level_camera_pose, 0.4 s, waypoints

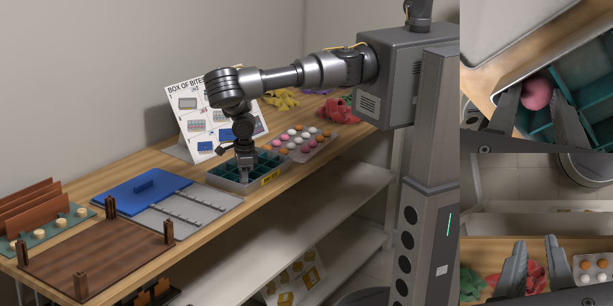R 678 674 2373, -1 100 0, -42 0 -91, 20. L 40 962 1919, 0 100 0, -13 0 99, 32. Camera 991, 0 41 91, 100 1 0
R670669843499600500458500409020 L510741730500600500487500599032

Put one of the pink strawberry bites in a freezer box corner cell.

R670668843 L510740730500600500488500599039
